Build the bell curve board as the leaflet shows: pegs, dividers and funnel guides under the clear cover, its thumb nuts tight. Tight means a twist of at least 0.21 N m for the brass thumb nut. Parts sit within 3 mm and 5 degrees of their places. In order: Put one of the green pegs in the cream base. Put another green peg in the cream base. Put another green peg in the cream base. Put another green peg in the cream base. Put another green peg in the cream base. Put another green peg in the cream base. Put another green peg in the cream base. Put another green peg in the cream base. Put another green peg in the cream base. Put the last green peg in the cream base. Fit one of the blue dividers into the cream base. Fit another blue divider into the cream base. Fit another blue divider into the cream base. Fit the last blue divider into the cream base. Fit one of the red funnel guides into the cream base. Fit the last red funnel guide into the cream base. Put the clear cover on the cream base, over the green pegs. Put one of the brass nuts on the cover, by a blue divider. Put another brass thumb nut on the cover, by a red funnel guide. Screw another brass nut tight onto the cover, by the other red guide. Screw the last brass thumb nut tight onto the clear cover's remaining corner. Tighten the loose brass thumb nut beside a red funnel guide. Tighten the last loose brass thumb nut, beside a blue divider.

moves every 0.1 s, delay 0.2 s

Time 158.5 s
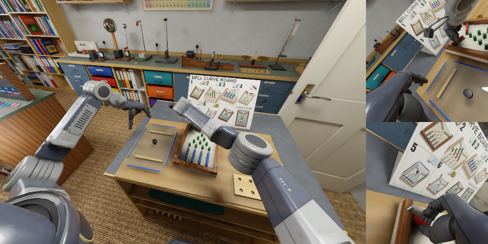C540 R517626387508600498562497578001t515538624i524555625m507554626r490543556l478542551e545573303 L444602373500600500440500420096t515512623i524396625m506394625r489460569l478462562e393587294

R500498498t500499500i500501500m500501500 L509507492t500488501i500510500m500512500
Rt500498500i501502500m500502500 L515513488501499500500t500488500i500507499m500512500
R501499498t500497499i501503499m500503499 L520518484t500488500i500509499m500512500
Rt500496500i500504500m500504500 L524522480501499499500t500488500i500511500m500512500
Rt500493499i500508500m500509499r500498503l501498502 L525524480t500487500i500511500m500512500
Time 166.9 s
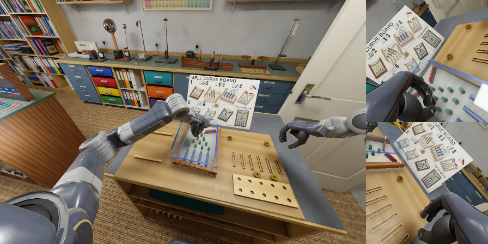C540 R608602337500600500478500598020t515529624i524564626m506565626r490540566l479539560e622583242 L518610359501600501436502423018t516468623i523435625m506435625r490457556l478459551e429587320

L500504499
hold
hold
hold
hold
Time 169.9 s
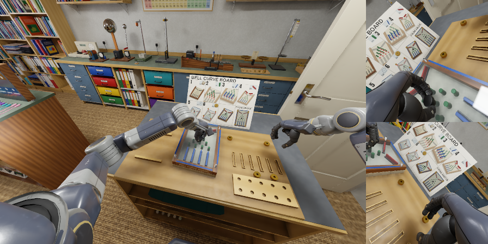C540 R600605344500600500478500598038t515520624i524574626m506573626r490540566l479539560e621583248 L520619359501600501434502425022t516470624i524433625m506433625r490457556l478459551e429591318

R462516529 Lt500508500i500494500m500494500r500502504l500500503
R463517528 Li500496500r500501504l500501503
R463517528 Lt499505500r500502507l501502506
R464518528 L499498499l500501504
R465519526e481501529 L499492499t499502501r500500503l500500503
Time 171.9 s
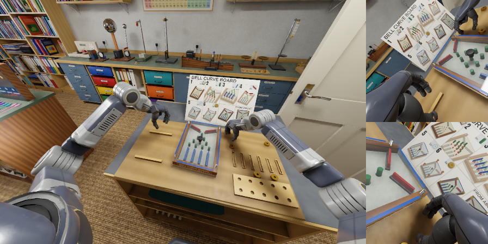C540 R564629373500600500478500598039t515520624i524574626m506574626r490540566l479539560e604588277 L466602369501600500438501422039t515480625i524426625m506427625r490459566l479460559e400588302

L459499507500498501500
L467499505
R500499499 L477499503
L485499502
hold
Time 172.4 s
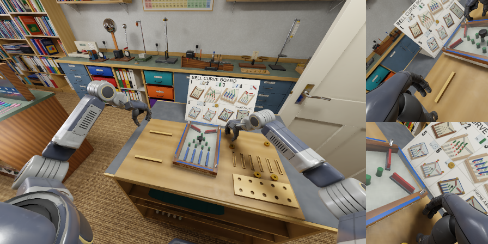C540 R564629373500600500478500598039t515520624i524574626m506574626r490540566l479539560e604588277 L446602373500600500439500421039t515480625i524426625m506427625r490459566l479460559e395589295

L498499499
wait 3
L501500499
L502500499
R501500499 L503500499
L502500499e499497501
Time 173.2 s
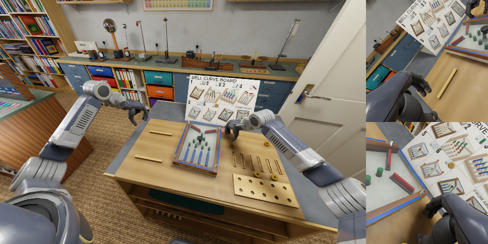C540 R564629373500600500478500598039t515520624i524574626m506574626r490540566l479539560e604588277 L444602373500600500439500421039t515480625i524426625m506427625r490459566l479460559e395589295

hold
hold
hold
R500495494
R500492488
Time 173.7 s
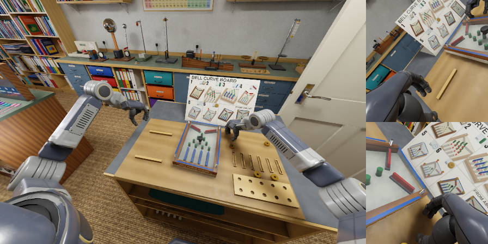C540 R565629373500600500478500598039t515520624i524574626m506574626r490540566l479539560e604588277 L445602373500600500439500421039t515480625i524426625m506427625r490459566l479460559e394588295

R499492479
R498495472500499500500
R498499471e511504483
R498502475
R499505484
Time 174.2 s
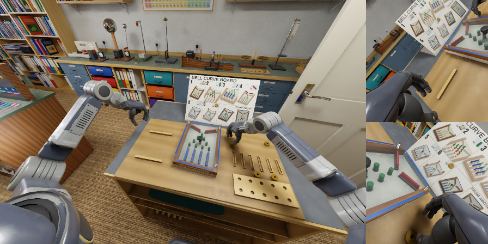C540 R564626362500600501478499597039t515520624i524574626m506574626r490540566l479539560e609590269 L445602373500600500439500421039t515480625i524426625m506427625r490459566l479460559e394588295

R499508492
hold
R500501499
hold
hold
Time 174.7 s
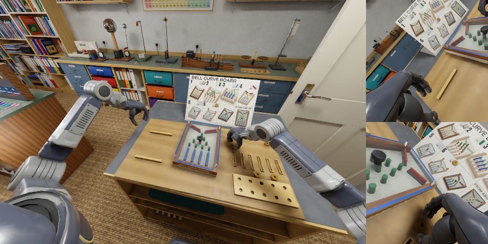C540 R563628358500600500477500597039t515520624i524574626m506574626r490540566l479539560e610592266 L445602374500600500439500421039t515480625i524426625m506427625r490459566l479460559e394588295

R500503499t500505500i500495500m500495500
R500507499t500506500i500494500m500494500
R500509499i500494500m500494500
R501507499t500505500i500494500m500494500
R501504499t500504500i500494500m500494500
Rt500504500i500494500m500494500
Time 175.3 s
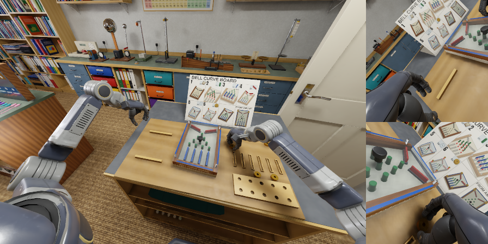C540 R563631358500600500477500597027t515525624i524568626m506568626r490540566l479539560e610594266 L445602373500600500439500421039t515480625i524426625m506427625r490459566l479460559e394588295

R500500499t500500499i500498499m500498499
Rt500506498i499496498m500497498r500500499l500500499
Rt501513497i499494498m500494497r500500497l501500497
Rt501517496i499493498m500493497
Rr500500497l501501497
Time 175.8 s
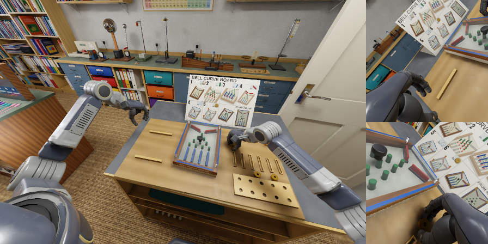C540 R563632358500600500477500597021t515527624i524563625m506564625r490540566l479539559e610594265 L445602373500600500439500421039t515480625i524426625m506427625r490459566l479460559e394588295

R500498499i499492498m500492497r500500497l501500497
R499492499r500500497l500500498
R497483498r500500497l500500498
R490473496
R481467493r500501497l500501498e500482513
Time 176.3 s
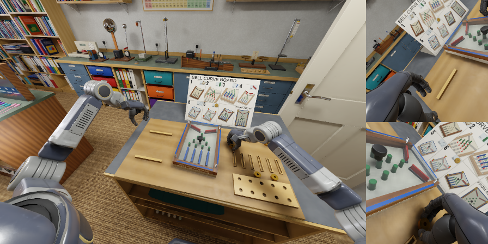C540 R563630358500600500477500597019t515529624i524563625m506563625r490540561l479539555e610593266 L445602373500600500439500421039t515480625i524426625m506427625r490459566l479460559e394588295

R470468490
R462471488
R456477486r499501498l500501499
R454481485e485487524
R452485484e482487525
